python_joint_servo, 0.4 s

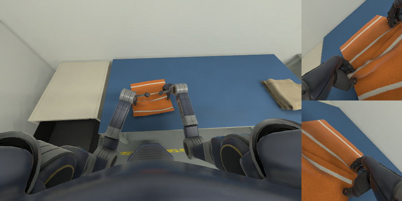R joints 1 14 -7 83 6 -60 -7, 533 -146 230, -1 0 -100, 98 21 -1, 68, tips 15 4 125, 21 86 126, 4 88 125, -12 82 122, -28 83 109. L joints -19 9 -2 94 -13 -77 27, 460 92 248, -14 -1 -99, -98 -10 14, 14, tips 15 -33 124, 21 -62 125, 4 -62 125, -12 -60 122, -28 -61 109. Torso joints 648. Base. Head -3 60. Camera 98 -3 904, 49 -3 -87, -5 -100 0
right.servo_j([0.022, 0.237, -0.117, 1.450, 0.107, -1.052, -0.129])
right.gripper.move(0.068)
right.move_thumb(0.015, 0.004, 0.125)
right.move_index(0.021, 0.086, 0.126)
right.move_middle(0.004, 0.088, 0.125)
right.move_ring(-0.012, 0.082, 0.122)
right.move_little(-0.028, 0.083, 0.109)
left.servo_j([-0.330, 0.158, -0.037, 1.646, -0.221, -1.352, 0.469])
left.gripper.move(0.014)
left.move_thumb(0.015, -0.033, 0.124)
left.move_index(0.021, -0.062, 0.125)
left.move_middle(0.004, -0.062, 0.125)
left.move_ring(-0.012, -0.060, 0.122)
left.move_little(-0.028, -0.061, 0.109)
torso.move(0.648)
base.move(0.000, 0.000, 0.000)
head.move(-0.051, 1.051)

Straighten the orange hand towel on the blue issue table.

right.servo_j([0.023, 0.231, -0.116, 1.445, 0.109, -1.040, -0.132])
right.gripper.move(0.066)
right.move_thumb(0.015, 0.006, 0.125)
left.servo_j([-0.328, 0.170, -0.036, 1.637, -0.219, -1.354, 0.465])
left.gripper.move(0.029)
left.move_thumb(0.015, -0.025, 0.124)
left.move_index(0.021, -0.069, 0.126)
left.move_middle(0.004, -0.069, 0.125)
left.move_ring(-0.012, -0.069, 0.122)
left.move_little(-0.028, -0.071, 0.109)
